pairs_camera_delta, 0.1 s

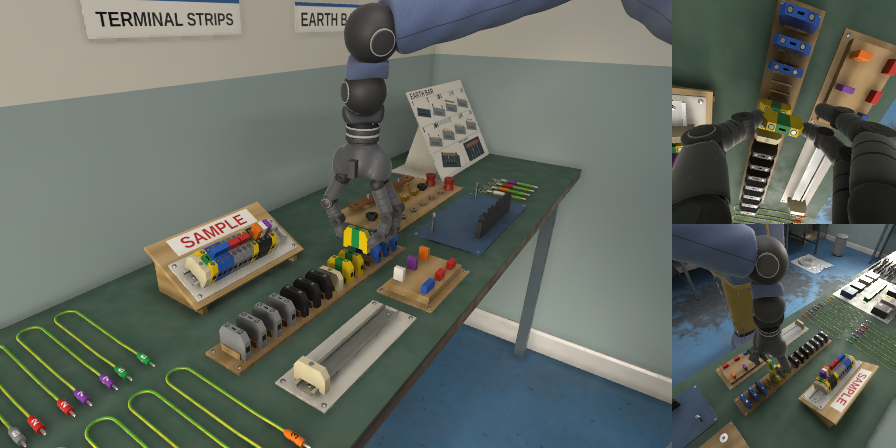R 45 13 888, -1 91 41, 91 18 -38, 57, tips 0 -38 177, 15 50 178, -15 33 179. Camera 473, 1 -91 -41

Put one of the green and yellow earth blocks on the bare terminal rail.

position x=-10 y=+18 z=-45 rotation rx=-0.2 ry=+0.1 rz=-0.3 grip=-15 thumb thumb_x=+0 thumb_y=+15 thumb_z=-3 index index_x=+0 index_y=+1 index_z=+0 middle middle_x=+0 middle_y=-22 middle_z=-6
